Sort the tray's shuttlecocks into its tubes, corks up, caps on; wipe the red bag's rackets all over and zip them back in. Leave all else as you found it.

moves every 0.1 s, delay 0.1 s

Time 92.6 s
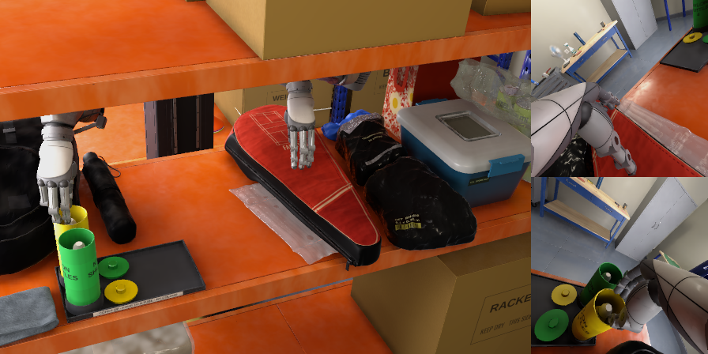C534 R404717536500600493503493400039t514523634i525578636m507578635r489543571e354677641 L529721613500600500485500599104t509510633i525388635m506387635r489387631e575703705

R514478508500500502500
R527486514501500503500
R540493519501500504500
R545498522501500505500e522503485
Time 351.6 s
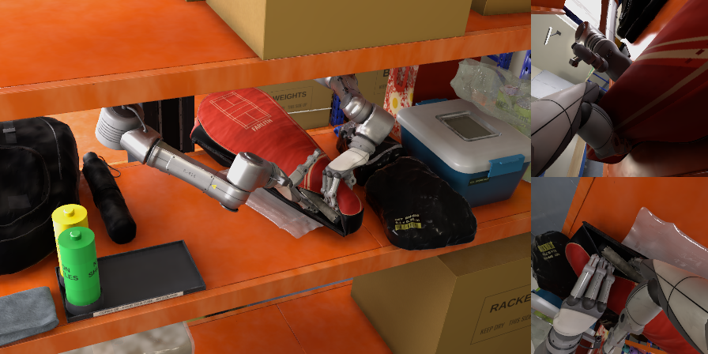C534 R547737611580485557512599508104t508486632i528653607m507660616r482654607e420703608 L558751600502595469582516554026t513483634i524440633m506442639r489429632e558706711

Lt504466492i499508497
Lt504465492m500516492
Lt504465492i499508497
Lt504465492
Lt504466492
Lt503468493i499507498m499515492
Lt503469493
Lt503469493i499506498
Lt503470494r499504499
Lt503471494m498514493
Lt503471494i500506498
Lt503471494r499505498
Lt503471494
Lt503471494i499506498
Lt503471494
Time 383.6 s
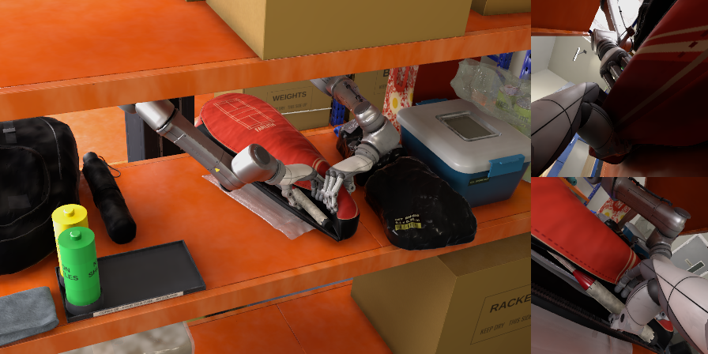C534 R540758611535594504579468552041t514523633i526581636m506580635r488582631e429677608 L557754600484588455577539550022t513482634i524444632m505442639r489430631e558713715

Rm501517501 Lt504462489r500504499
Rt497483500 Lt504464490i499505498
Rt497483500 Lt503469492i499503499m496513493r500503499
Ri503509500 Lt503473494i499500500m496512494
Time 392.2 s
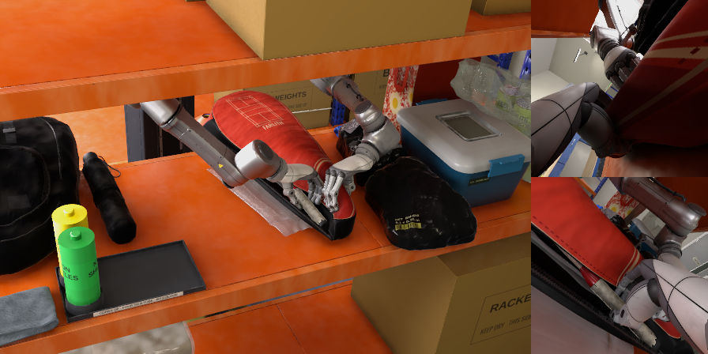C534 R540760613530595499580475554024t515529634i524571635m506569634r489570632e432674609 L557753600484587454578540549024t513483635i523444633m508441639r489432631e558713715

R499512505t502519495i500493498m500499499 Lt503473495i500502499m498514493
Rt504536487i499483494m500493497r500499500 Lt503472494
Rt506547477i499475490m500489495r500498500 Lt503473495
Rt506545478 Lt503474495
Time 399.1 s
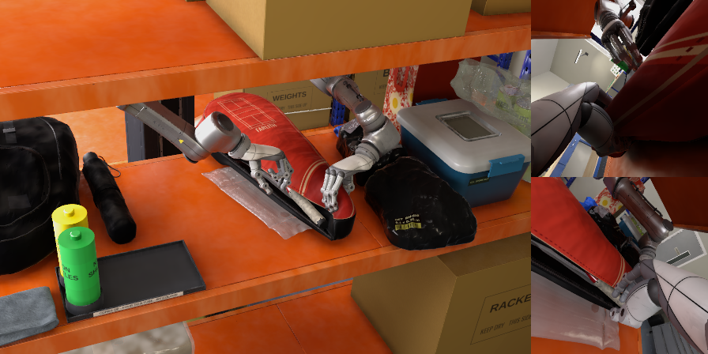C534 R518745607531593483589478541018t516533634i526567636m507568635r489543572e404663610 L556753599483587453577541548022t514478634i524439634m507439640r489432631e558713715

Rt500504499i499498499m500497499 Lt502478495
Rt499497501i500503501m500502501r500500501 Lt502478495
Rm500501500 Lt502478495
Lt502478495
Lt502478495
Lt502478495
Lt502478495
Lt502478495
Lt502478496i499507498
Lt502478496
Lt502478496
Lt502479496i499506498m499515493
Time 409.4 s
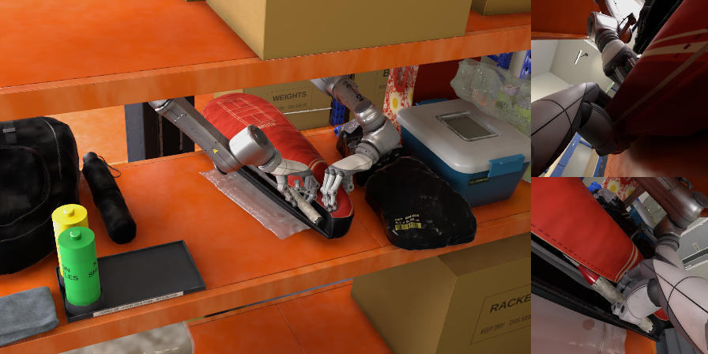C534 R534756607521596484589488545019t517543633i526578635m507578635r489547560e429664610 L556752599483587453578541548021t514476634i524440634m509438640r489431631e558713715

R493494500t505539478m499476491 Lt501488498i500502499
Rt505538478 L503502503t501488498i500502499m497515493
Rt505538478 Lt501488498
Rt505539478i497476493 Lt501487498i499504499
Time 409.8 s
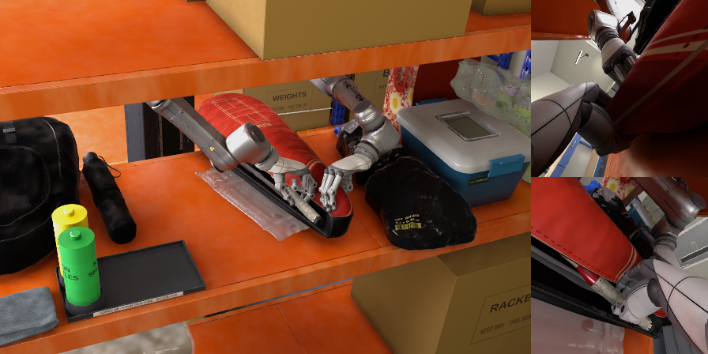C534 R532755606521596482589488544019t517543633i526578635m508579636r489547560e427662610 L555752599482586453577542548024t514477634i525438635m508436640r489431631e558713715

Rt505539478 Lt501484497i499506498m498517493
R498495501t505539478 L504502503t502482497r500502499
R497492501t505539477 L504503503t502483497
R497491500499500500500t505539477m498475490 L504504504t501485497
R497490499499499499500t505539477 L504504504t501487497i499505498r500501500
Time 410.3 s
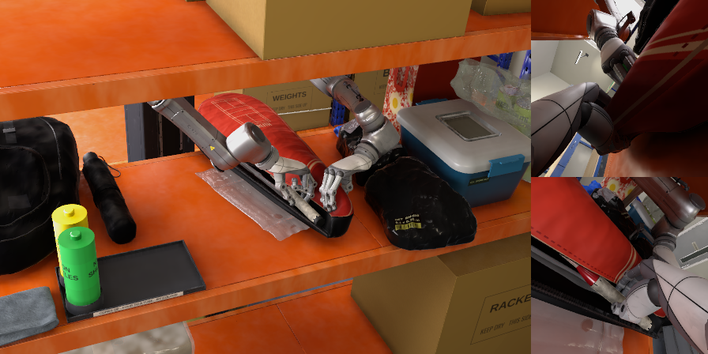C534 R532755606521596482589489544019t517543633i526578636m508579636r489547560e427661611 L556752599482586453577542547022t514475634i524438635m508436640r489431631e558713715

R496490499t505539477 L505504504t501489498i500504499m499516494
R494489498t505539477 L505505504t501490498
R493489498500502500500t505539477 Lt501489498
R492490498t505539477 Lt501489498
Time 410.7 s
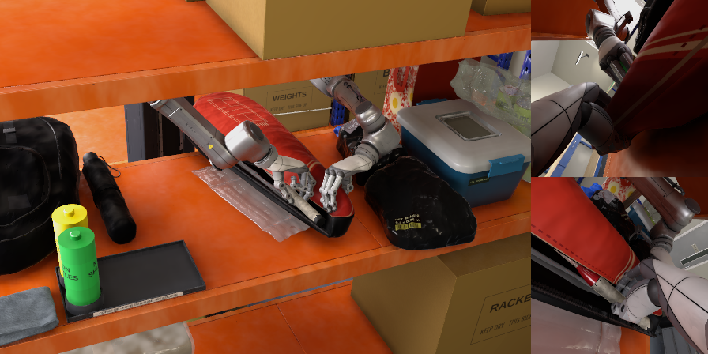C534 R531753605522596482588489545019t517543633i526578636m507579636r489547560e426660611 L556753599482586453577542547024t514475634i525436635m509435641r489431631e558714715

R493491499t505539477 Lt501490498i499506498m497517493
Rt505539477 Lt501491498
Rt505539477 Lt501491498i499507498
Rt505539477 Lt501489498i499508498
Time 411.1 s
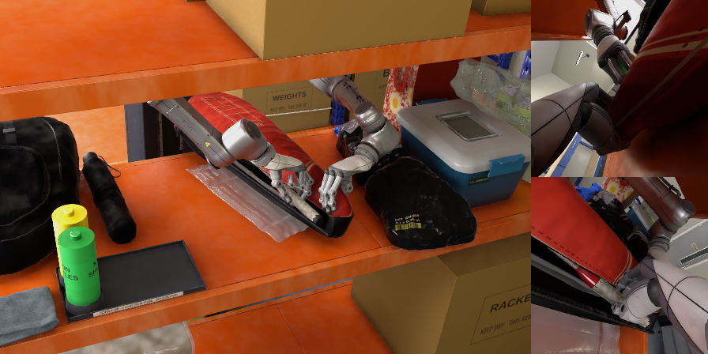C534 R529752604521596482589489545019t517543633i526578636m507580636r489547560e425659611 L556753599481586453577543547026t514476634i525434636m509434641r489430631e558714715

Rt505539477 Lt501483497i498511497m498520492r500502499
R497495501t505539477 Lt502480496i498513496m497521491
R498497501t505539477 Lt502481496i498512496
R498498501t505539477 Lt501485497i499511497m497520492
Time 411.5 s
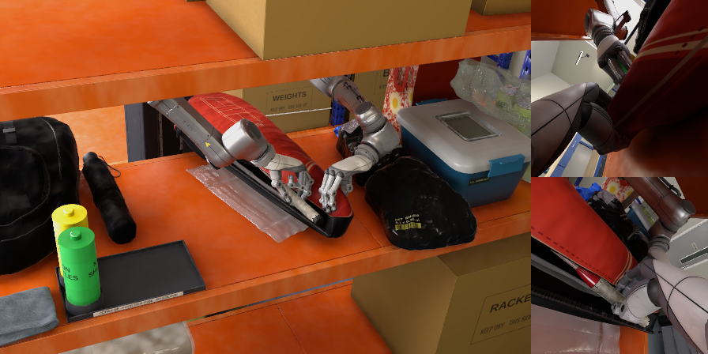C534 R529752604521596482589489545019t517543633i526578636m507580636r489547560e425659611 L556753599481586453577543547023t515474634i525434636m508434641r489430631e558714715

R498499502t505539477 Lt501488497i499509497m499519492r500501500
R497500502t505539477 Lt501489497i499508497
R497500501t505539477 Lt501491498i499507498m499518493
R497500501t505539477 Lt501490498
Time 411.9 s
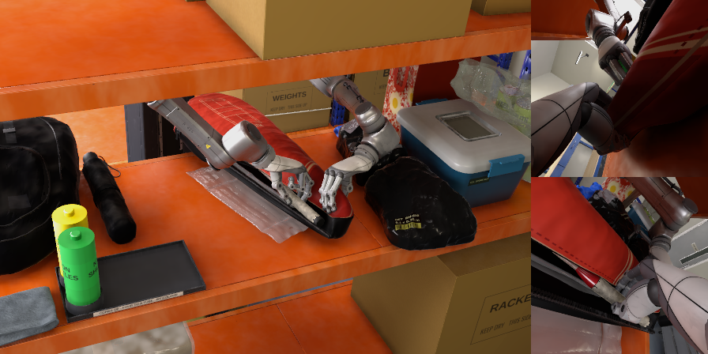C534 R530753605521596482589489545019t517543633i526578636m507580636r489547560e425660611 L556753599482586453577542547024t514474634i525434636m508434641r489430631e558714715

Rt505539477 Lt501487497i499510497m498519492
Rt505539477 Lt501486497
Rt505539477 Lt501487497
Rt505539477 Lt501487497
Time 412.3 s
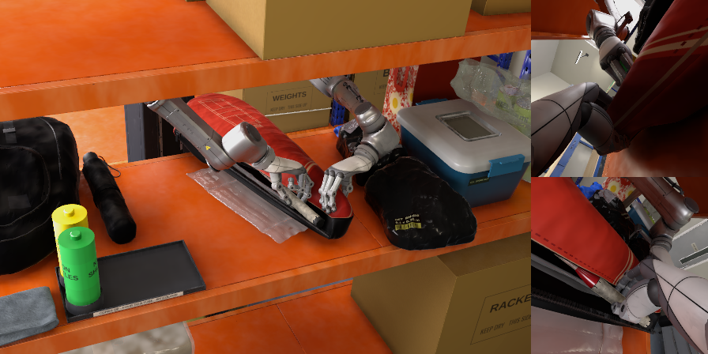C534 R530754605521596482589489545019t517543633i526578636m507580636r489547560e425661610 L556753599482586453577542548024t515474634i525434636m509434641r489430631e558714715

Ri498485496m499482494 Lt501487497
Ri501518500m500489500 Lt501487497
Rt508537478i499519500m499488500 Lt501486497
Rt507531481i497520499m498481498 Lt501486497m497519492
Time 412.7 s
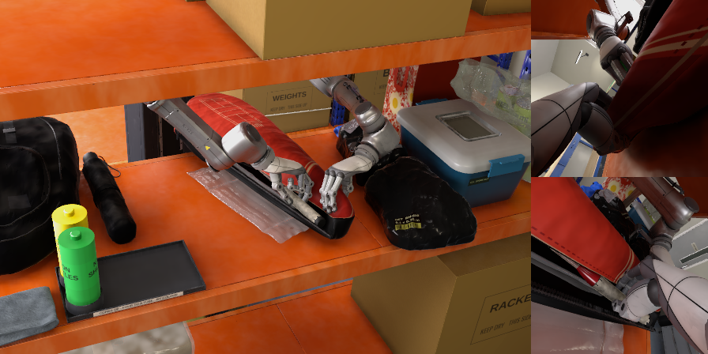C534 R529754604521596482589489544020t519553630i527588636m509589639r489547560e425661610 L556753599482586453577542548023t514475634i525436636m509435641r489431631e558714715

Rt504518488i497519497m498477496 Lt501483496i498509497m497519492r500502500
Rt502509492i500519498m499483498 Lt502482496i498509497
R500496500500501499500i503512499m500485499 Lt502481496i499510497
Ri503507499m500485499 L501503503t502481496r500503499
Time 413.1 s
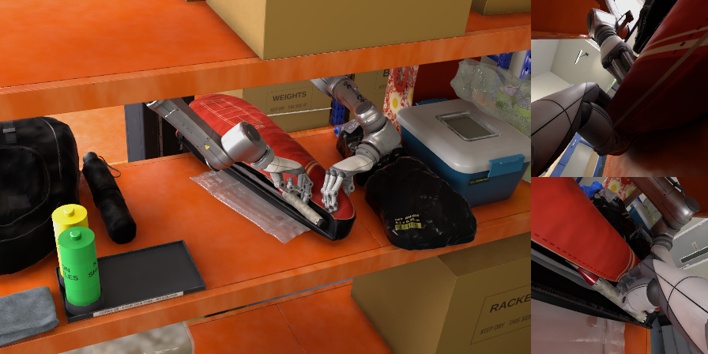C534 R529754605521596481589489544000t525578613i524592636m507589641r489547560e425661610 L557753599483587453577541548022t514475634i524437635m507436640r489431631e558713715

Ri502505500m499485499 Lt502481496m499518492
Rm499486499 Lt502482496i499508497
Ri502509500 Lt501483496i499507497
Ri504516498m499487499 Lt501484497m498517493r500501500
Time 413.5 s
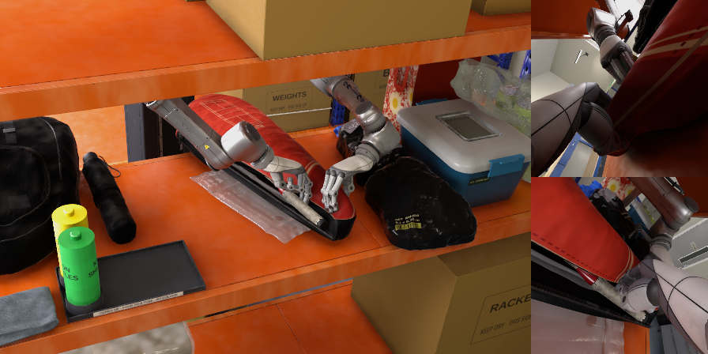C534 R529754604521596481589489544000t525580611i525588636m508590643r489547560e424661610 L557753599483587453577541548021t514475634i525438635m508437640r489432631e558713715

Rt500501499i506517498m499487499 Lt501484497i499506498
Ri506518498m499487500 Lt501483497i499507498
Ri502511499 Lt501483497r500502499
Ri500507500 Lt501484497
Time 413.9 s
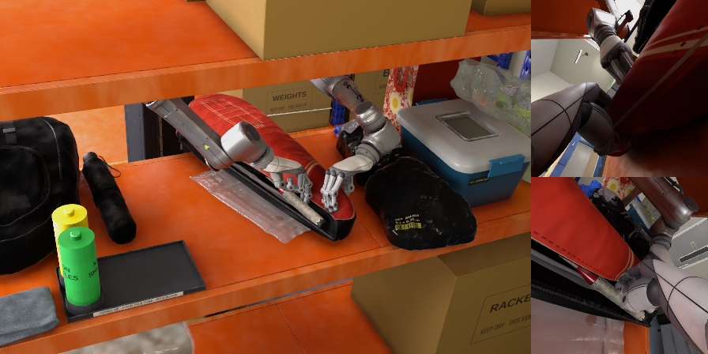C534 R529754604521596481589489543000t526581611i527592636m509591644r489547560e424661610 L557753599483587453577541548023t514476634i524437635m508437641r489431631e558714715

Rt498493506i500496500m498483496r501498505 Lt501485497i500506498m498516493
Rt490453522i499478498m497479489r501496511 Lt501486497r500501500
R501498503t489448522i500482498m497482488 Lt501487498m499516493
R501498503500500500500t491455514i500487497m498488489r500499506 Lt501487498i499506498
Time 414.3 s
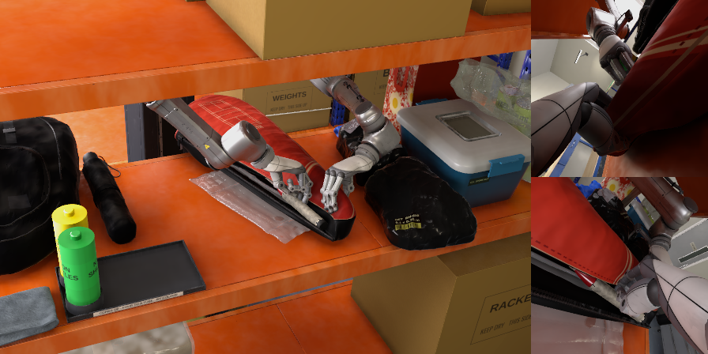C534 R530753604522596481589489543006t520557626i525577636m507580638r489543568e424661610 L556753599483587453577541548024t514477634i525437635m507437641r489431631e558714715

Ri501493498m500500497 Lt501485497i499507498
R502500503i501500500m501505503 Lt501484497
R502500503i501503501 Lt501484497
R502499503i501506502 Lt501485498
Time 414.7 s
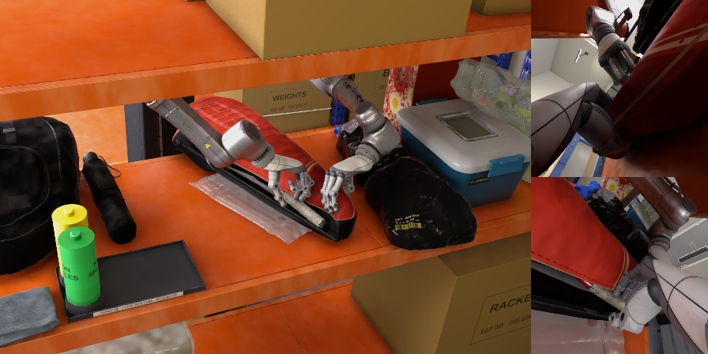C534 R530753605522596481589488543031t514524634i525568633m506576634r489543571e424660610 L557754600483587453577541549024t514477634i525436636m508437641r489432631e558714715

R502499503i501508501m500501501 Lt501485498
R503499503i501509502 Lt501485497i499506498
Ri501510501 Lt501485497
R503499502i501510501 Lt501486497i499505498
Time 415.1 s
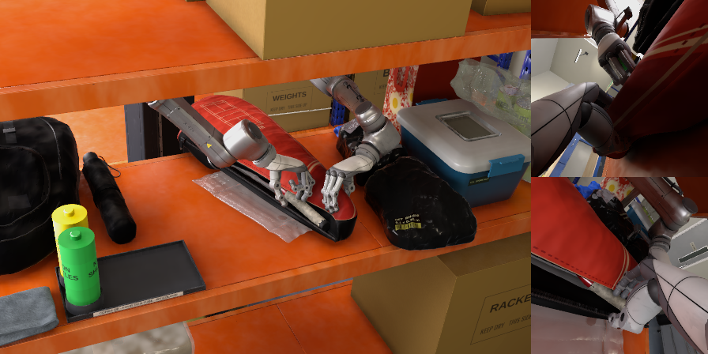C534 R531753605522596481589488543034t514524634i525571634m507578635r489543571e425660611 L557754600484587453577541549025t514479635i525437635m508438640r489432631e558714715

R503499503i501510501 Lt502485497
Ri501510501 Lt502481497i499506498m498516493
Ri501510502 Lt503474495i499509497m498517492r499502499
Ri501510502 Lt503470493i499511496m498518491r499503499
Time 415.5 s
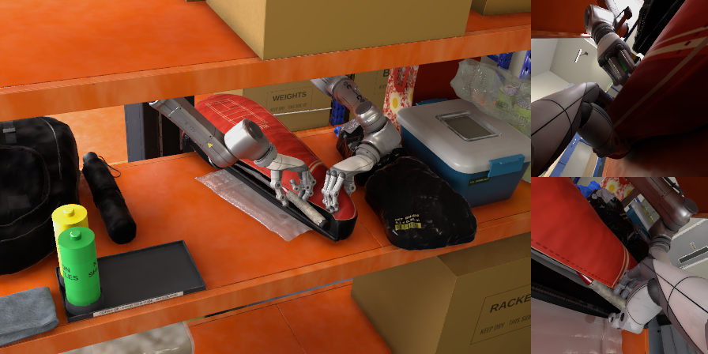C534 R531753606521596481589489544037t514524634i526575634m507578635r489543571e426660611 L557754600483587453577541548025t514480634i524438635m508439640r489432631e558713715

Lt503472494
Ri500509501 Lt502476494i499507497m497516492r500501500
Ri500508501 Lt502480495i499504498m496514493r500501500
Lt502483497i499503499m496513494
Lt501484497i499502499m496513494
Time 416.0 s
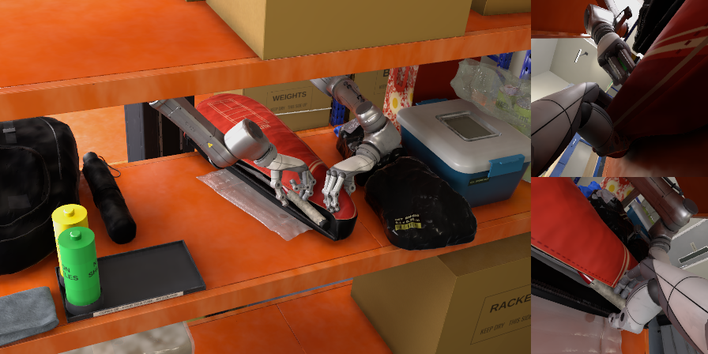C534 R531753606522596481589489544038t514524634i526578636m507578635r489543571e426660611 L557754600484587453578541548021t514477634i524441634m509440639r489433631e558713715

Lt501484497r500501500
Lt501485497i500502499m497513494
Lt502484497i500503499
Lt502480497i500505499m498514494
Lt503474495i499508498m499516493r500502499
Lt503472494i499509497m499516492r500503499
Ri501508500 Lt502475494i499507497
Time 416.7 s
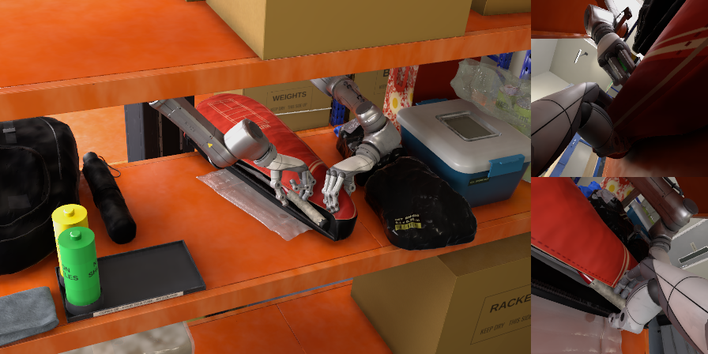C534 R531753606521596481589489544038t514524634i525578636m507578635r489543571e426660611 L557754600483587453578541548022t514479634i524440635m507440640r489432631e558713715

Lt502480496i499505498m498514493r500501500
Lt502483497i500502499m498513494
Lt501485497i500502499
Lt501486497i500501499m498512494
Lt501486498
Lt502482497i500504499m499513494
Ri500508501 Lt503475495i499507498m499516493r500502499
Ri500507501 Lt503469492i499511496m499517491r500503499
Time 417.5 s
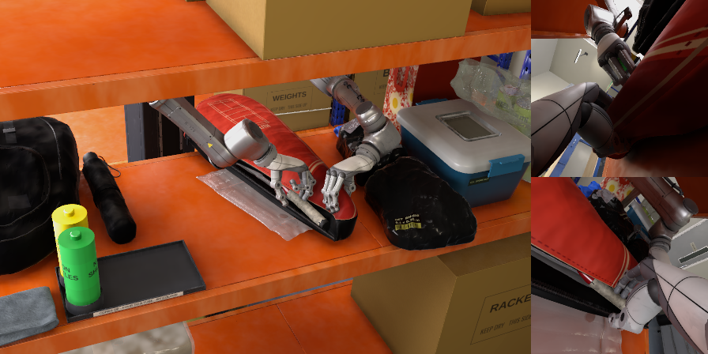C534 R531753606521596481589489544038t514524634i526578635m507578635r489543571e426660611 L557754600483587453578541548025t513481634i524439634m507439640r489433631e558713715

R498499504502498497500t500503501i500499501m500496500 Lt503470493i499510496m498517492
R493498506505496492500t501506500i500494500m500492500 Lt502474494i499508497m497516492
R489498507507494488500t502509500i501491500m500490500 Lt502478495i499506498m497515493
R487499507508495487500t501505500i501495500m500495500 Lt502480496i499505498m498514493r500502500
